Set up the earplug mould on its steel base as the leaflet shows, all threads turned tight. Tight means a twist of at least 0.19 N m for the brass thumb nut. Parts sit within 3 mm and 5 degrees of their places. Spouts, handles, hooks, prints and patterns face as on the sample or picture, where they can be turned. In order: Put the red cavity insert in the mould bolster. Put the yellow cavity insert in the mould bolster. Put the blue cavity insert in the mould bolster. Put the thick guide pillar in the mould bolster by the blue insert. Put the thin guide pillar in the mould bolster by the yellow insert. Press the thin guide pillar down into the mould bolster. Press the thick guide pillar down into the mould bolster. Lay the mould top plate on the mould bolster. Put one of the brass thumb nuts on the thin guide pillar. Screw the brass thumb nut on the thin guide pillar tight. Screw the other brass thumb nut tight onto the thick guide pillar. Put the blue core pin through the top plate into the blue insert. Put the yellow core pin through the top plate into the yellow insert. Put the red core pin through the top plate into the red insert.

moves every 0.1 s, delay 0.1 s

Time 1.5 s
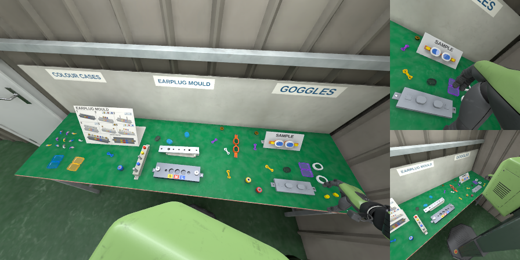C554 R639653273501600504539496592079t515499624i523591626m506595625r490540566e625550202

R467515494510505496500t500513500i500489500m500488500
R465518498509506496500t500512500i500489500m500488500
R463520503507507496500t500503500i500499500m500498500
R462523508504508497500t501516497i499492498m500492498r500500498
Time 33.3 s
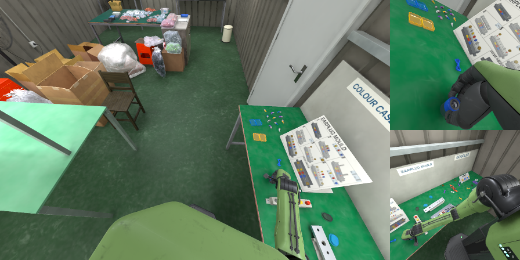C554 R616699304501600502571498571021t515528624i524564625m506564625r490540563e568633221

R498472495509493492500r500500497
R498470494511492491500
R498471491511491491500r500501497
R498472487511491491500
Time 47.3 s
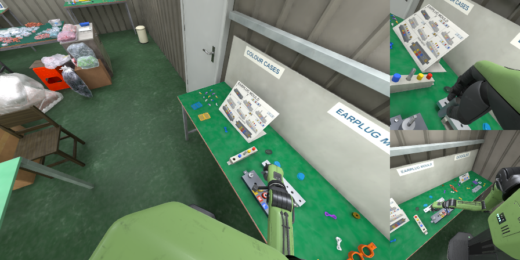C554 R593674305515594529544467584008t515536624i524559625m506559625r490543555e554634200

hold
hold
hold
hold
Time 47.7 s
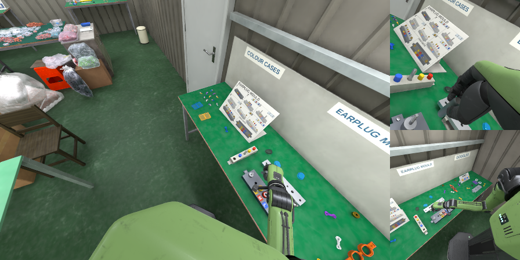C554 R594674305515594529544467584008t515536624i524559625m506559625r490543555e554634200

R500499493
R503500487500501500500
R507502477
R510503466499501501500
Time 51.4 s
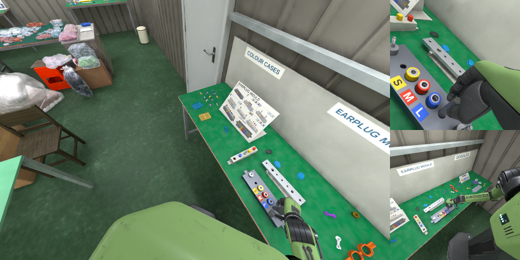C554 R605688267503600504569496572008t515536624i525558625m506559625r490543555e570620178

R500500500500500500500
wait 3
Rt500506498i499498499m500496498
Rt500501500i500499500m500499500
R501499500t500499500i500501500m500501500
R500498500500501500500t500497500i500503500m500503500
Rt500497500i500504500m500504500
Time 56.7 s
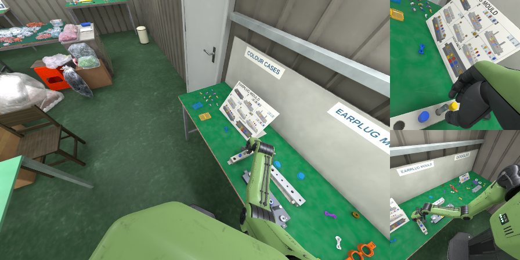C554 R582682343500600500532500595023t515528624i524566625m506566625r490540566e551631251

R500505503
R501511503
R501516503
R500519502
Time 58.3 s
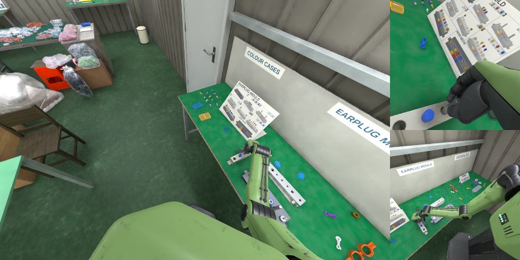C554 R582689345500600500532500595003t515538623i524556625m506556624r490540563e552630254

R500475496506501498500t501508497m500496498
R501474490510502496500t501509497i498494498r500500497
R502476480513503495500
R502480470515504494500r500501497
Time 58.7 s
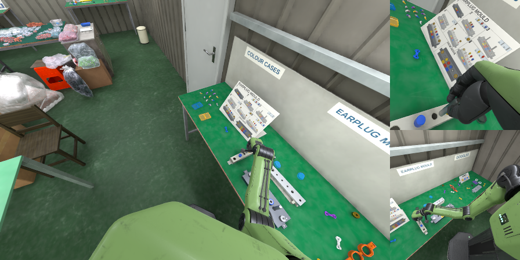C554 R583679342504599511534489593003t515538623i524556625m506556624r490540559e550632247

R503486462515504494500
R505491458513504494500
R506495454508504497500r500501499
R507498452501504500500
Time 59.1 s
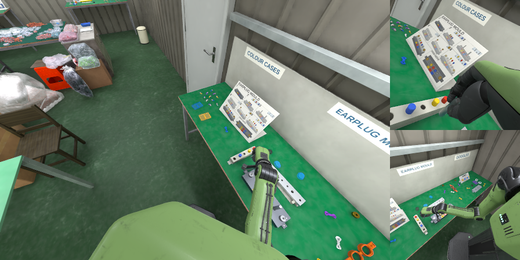C554 R585673327513595530537467587003t515538623i524556625m506556624r490541557e545637225

R508500455494505503500
R508503461489506505500
R507508467487507507500
R506513472486508508500
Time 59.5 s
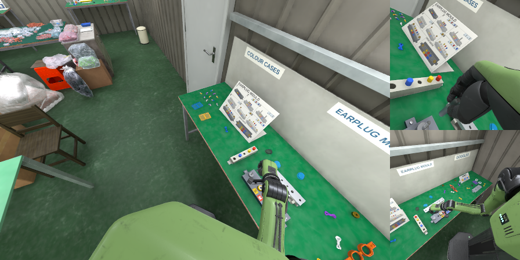C554 R588674306509598517547481586003t515538623i524556625m506556624r490542556e550635207

R505518480487507507500
R504522487489506506500
R502520494493504505500t500507498m500497499r499501499
R501515498496502502500t500506498i499495498m500498499
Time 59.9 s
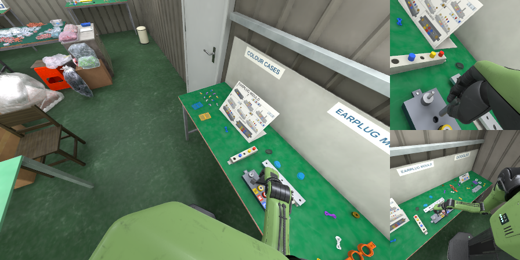C554 R589683299500600501556499583003t515538623i524556625m506556624r490543556e553635208

R500508499i499495499m500498500
Ri499496499
hold
hold
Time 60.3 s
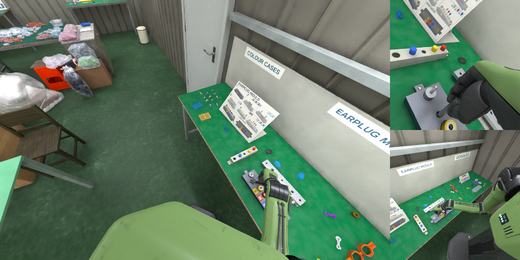C554 R589685299500600500556500583004t514538623i524556625m506556625r489543555e553635209

R500500501501500500500
R500501500503500499500
R500503499503500499500
R500504499503500499500
R500504500503500499500
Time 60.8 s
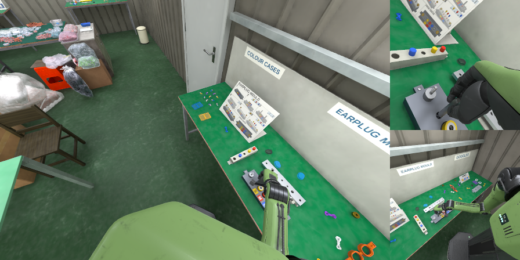C554 R590685299501600503556497583004t514538623i523556625m506556625r489543555e552635207

R500504500
R500505500
R500505500
R500504500
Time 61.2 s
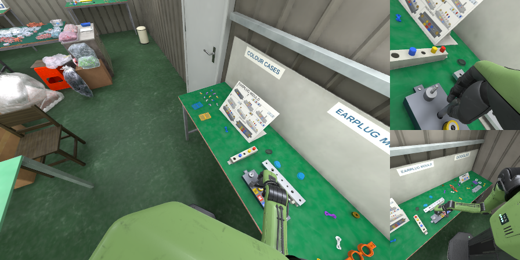C554 R590687299501600505556495583004t514538623i523556625m506556625r489543555e552635206

R500503501500499500500
hold
Rt501507498i499495498m500497498
Rt501508498i499494498m500496498
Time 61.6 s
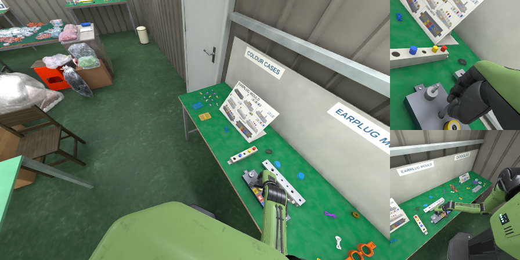C554 R590688299502600506555494583004t514538623i523556625m506556625r489543555e552635207

Rt501509497m500496498
R500502499t501510497
Rt501505499i499497499m500498499
Rt500499500i499500500m500499500
R500501499t500498500i500502500m500501500
R500500499t500497500i500503500m500503500
Rt500496500i500504500m500504500
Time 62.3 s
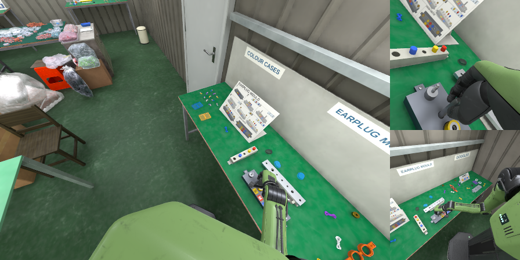C554 R590688299502600505555495583006t514536624i523557625m506557625r489543555e552635207

R500499500500500500500m500504500
R500496500t500498500i500502500m500503500
R500493500499501500500t501499500i500503500m500502500r500498504
R500488501498501501500t501498501m500502501r500499505
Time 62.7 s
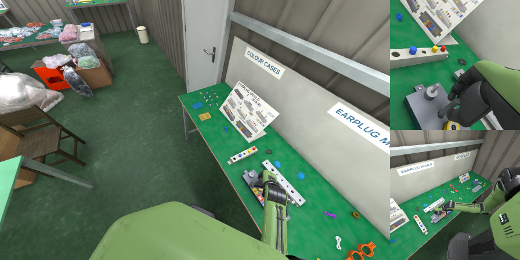C554 R590687299501600505555495583014t514532624i523561625m506562625r489543556e552635206

R500482501497501501500r500500506
R500480501497501501500r501499506
R500485500
R500491500498500500500r500498503
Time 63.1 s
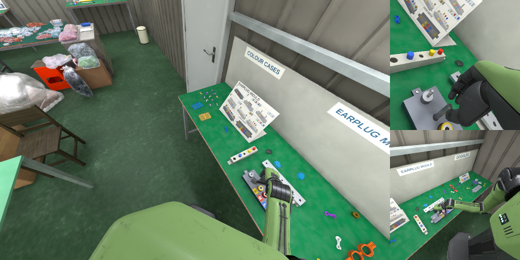C554 R590680299500600501557499582018t515530625i523563625m506563625r490541564e554635208

R500497500499500500500r500499502
hold
R499500500
hold
Rt505501500i501505501m500501500
Rt528514496i503526501m501515504r500499507
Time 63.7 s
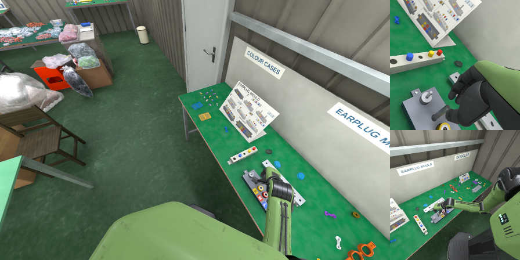C554 R590679299500600500557499582018t515530625i523563625m506563625r490540566e554635208

Rt546532484i503554492m501538505r498508533
Rt544548468i502565477m499565493r495549553
Rt519554458i500548475m498569476r491593531
Rt494545463i500524482r491589500
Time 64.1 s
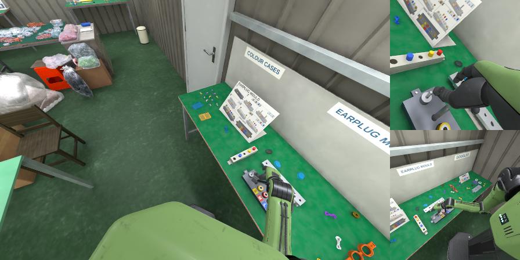C554 R590679299500600500557499582035t561559610i527616619m507603630r488550603e554635208

R500500500t489526478i500509492r499551482
Rt495509492i500496503m499503497
Rt500494506i498458519m500474516r503493505
Rt498482518i495415503m500420514r504447517
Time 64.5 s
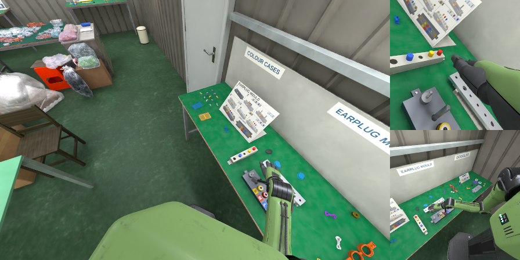C554 R590679299500600501557499582024t560602574i527635605m504647608r482638604e554635208

Rt487472523i494414461m501397474r507406490
Rt476471519i496449446m501426440r506416450
Rt479480511i499487465r505457443
Rt488493502
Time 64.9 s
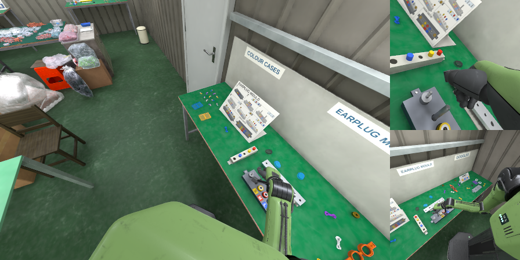C554 R590679299500600500557499582000t547576598i521542577m505542589r489544596e554635208

Rt497496501i500501495m500500494
Rt499497502m500500498r500501494
R499502500t500497502
R497505499500499500500t499499500i500500499
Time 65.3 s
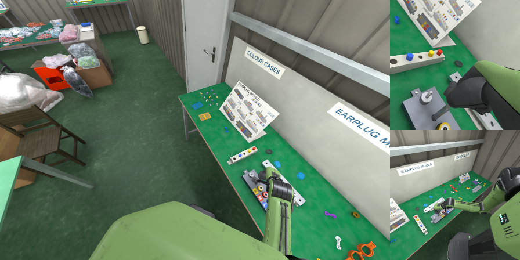C554 R590679299500600500557499582000t535567602i521542564m506540565r490537562e554635208

R493510498500498500500
R491515497500497500500
R491518496500497500500
R494518497500498500500
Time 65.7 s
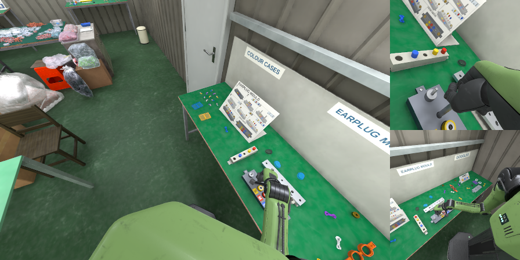C554 R587684298500600500554500584000t535565602i520542564m506540564r490538559e550635207

R497516499
R499511500500499500500
R499507500
R499506498
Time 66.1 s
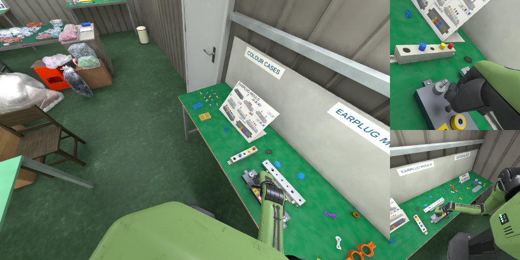C554 R586690297500600500552500585000t535565602i520542564m506540564r490538559e549636207

R499506496
R498508494m500501499
R497510494
R497511494498500501500
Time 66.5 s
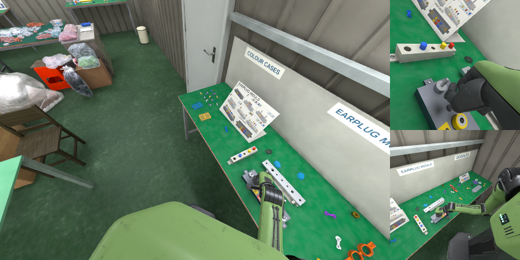C554 R586691297501600502552498585000t535565602i520542564m506540564r490538559e549635206

R498512495
R498509497498500501500
R498509497m500500501
hold
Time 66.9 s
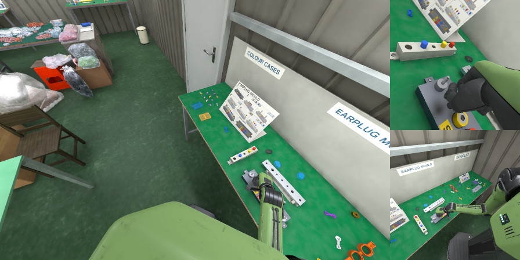C554 R586691296501600502552498586000t535565602i520542564m506540563r490538559e549635205

Rm500500502
R497510497
R496513497
R495516497498499501500
R496518497m500501501
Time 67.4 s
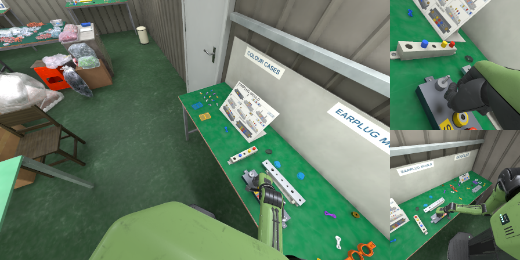C554 R585692296501600502551497586000t535565602i520542564m506540564r490538559e549635205

R496518496
R496518495
R496519494
Rm499501501
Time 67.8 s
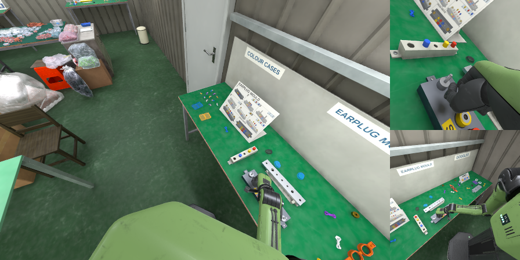C554 R586694297502600504550495586000t535565602i520542564m506540564r490538559e549635205

hold
hold
R496515497m500501501
R497510500
R499505502496501503500
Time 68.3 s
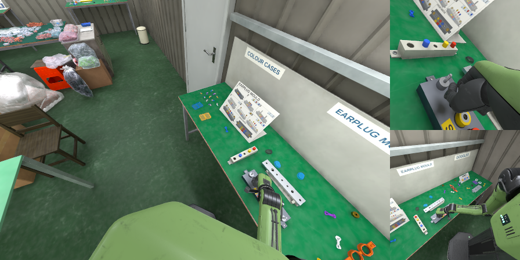C554 R586694297503600504550495586000t535565602i520542564m505540564r490538559e549635205

R499499503m501501501
R499495502499501501500
R498490501502500499500
R496483499505498497500m500499500
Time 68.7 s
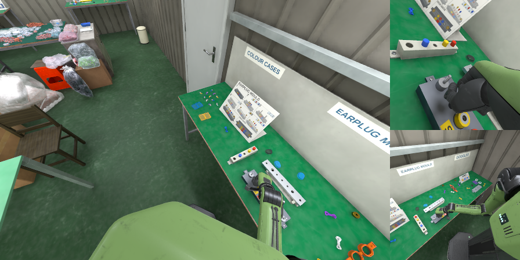C554 R585692297501600501551498586000t535565602i520542564m506541565r490538559e549635206

R494478498508496495500m500499499
R490478497510495495500
R487483496510495495500
R488490497507496496500
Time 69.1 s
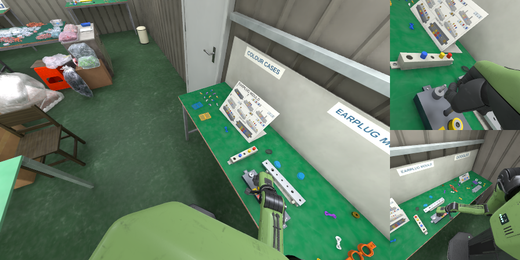C554 R583684296507599512546486588000t535565602i520542564m506540564r490538559e546634199

R491496498504497498500
R494499500
hold
hold
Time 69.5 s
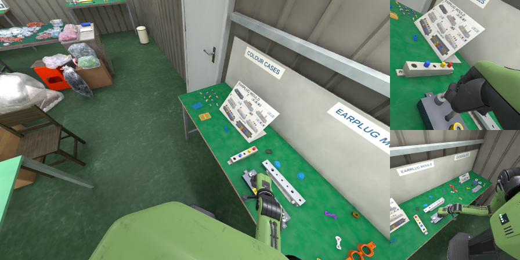C554 R580681296510598520542478588000t535565602i520542564m506540564r490538559e543633195

R500501500
B500500499
B501500491
B503500476
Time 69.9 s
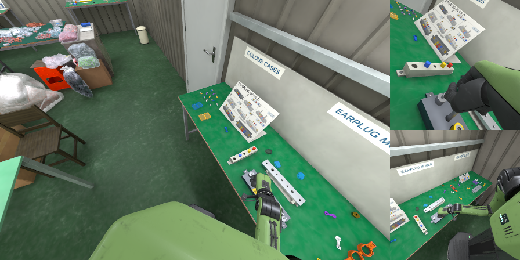C554 R579681296509598520542478588000t535565602i520542564m506540564r490538559e543633195

R501500499 B506500458
B508500444
B509499434
B509499430
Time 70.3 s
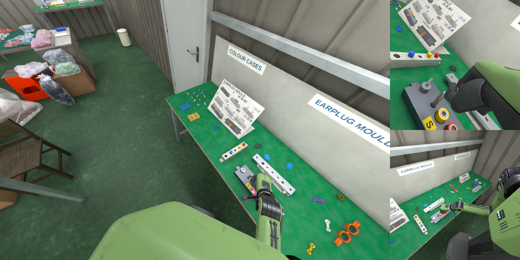C554 R580681295510598520542478588000t535565602i520542564m506540564r490538559e543633195

R500500499 B509499432
B509499438
R500500500 B508500448
B505500462
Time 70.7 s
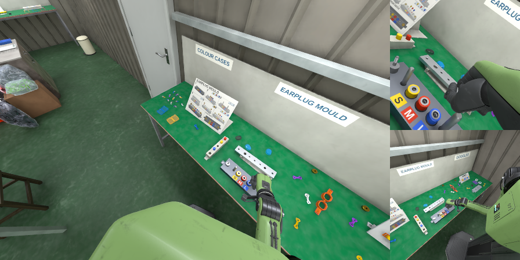C554 R580681295509598520542478588000t535565602i520542564m506540564r490538559e543633195

R500500501 B503500479
hold
R499500501
R499500501
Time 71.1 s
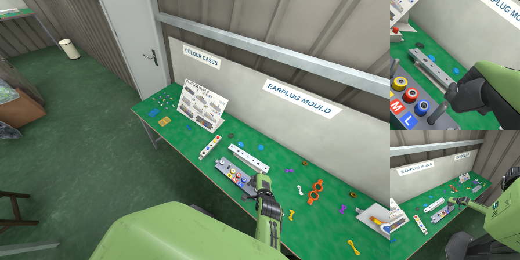C554 R579681295509598520542478588000t535565602i520542564m506540564r490538559e543633195

hold
hold
hold
R499500500499500501500
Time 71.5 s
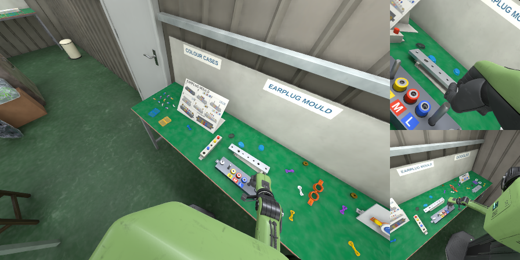C554 R579681296509598520542478588000t535565602i520542564m506540564r490538559e542633195

R497501500497500501500
R494503500495500502500
R492505500492501504500
R491507500490501505500
